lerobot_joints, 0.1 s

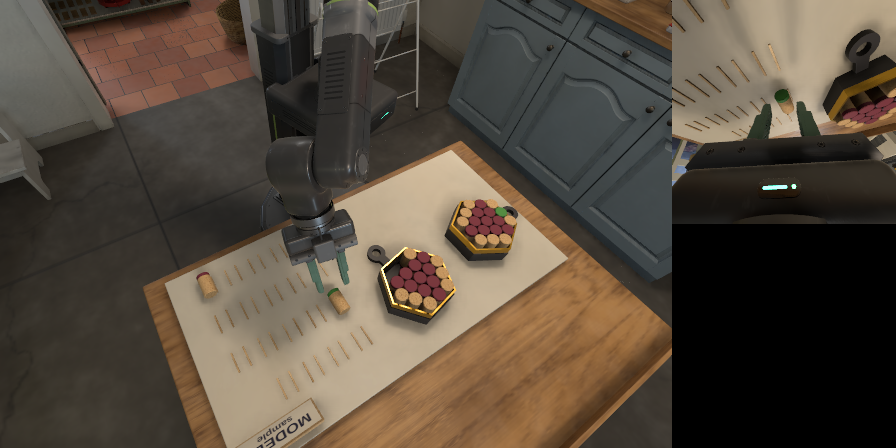R joints 54 44 81 27 35 -40, 413 -480 63, 43 -15 -89, 53 84 12, 36. Torso joints 472. Base. Camera 565 -695 632, -32 45 -83, 77 63 4
{"j1.pos": 53.7, "j2.pos": 44.1, "j3.pos": 81.2, "j4.pos": 27.3, "j5.pos": 34.9, "j6.pos": -39.9, "grip.pos": 32, "t1.pos": 472.2, "forward.pos": 0.0, "left.pos": 0.0, "turn_left.pos": 0.0}

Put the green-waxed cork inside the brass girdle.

{"j1.pos": 53.4, "j2.pos": 44.1, "j3.pos": 81.4, "j4.pos": 26.5, "j5.pos": 34.5, "j6.pos": -53.3, "grip.pos": 32, "t1.pos": 472.2, "forward.pos": 0.0, "left.pos": 0.0, "turn_left.pos": 0.0}
